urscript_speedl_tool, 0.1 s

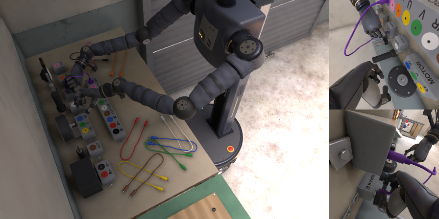R -505 1148 927, -81 35 -48, 47 -10 -88, 1, tips 17 34 106, 22 56 109, 6 45 63, -10 43 56, -22 42 51. L -384 1076 745, -58 41 -71, 77 1 -63, 11, tips 17 -28 107, 18 -65 108, 6 -43 74, -10 -40 66, -21 -39 60. Base. Camera 1214, 0 82 57, 100 0 0

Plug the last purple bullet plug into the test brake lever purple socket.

speedl(in_tool([0.007, 0.002, 0.006, 0.00, 0.00, 0.00]), a=5) # right
rq_move(255) # right
set_thumb([0.005, 0.037, -0.024]) # right
set_index([0.006, -0.032, -0.028]) # right
set_middle([0.000, 0.000, 0.000]) # right
set_ring([0.000, 0.000, 0.000]) # right
set_little([0.000, 0.000, 0.000]) # right
speedl(in_tool([0.000, 0.000, 0.000, 0.00, 0.00, 0.00]), a=5) # left
rq_move(226) # left
set_thumb([0.000, 0.000, 0.000]) # left
set_index([0.000, 0.000, 0.000]) # left
set_middle([0.000, 0.000, 0.000]) # left
set_ring([0.000, 0.000, 0.000]) # left
set_little([0.000, 0.000, 0.000]) # left
set_base([0.000, 0.000, 0.00])
